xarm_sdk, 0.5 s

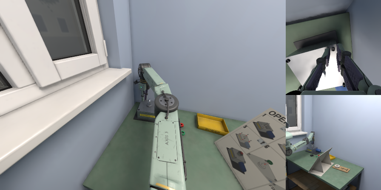R 884 222 102, 1 3 -100, 98 -19 0, 16. Base. Camera 242 27 535, 82 26 -51, 30 -95 0
arm.set_servo_cartesian([884.4, 222.5, 101.9, 179.8, -1.6, 79.2])
arm.set_gripper_position(115)
base.move(0.0, 0.0, 0.0)

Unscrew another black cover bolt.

arm.set_servo_cartesian([880.5, 224.3, 101.3, 180.7, -1.4, 44.6])
arm.set_gripper_position(52)
base.move(0.0, -0.1, 0.0)
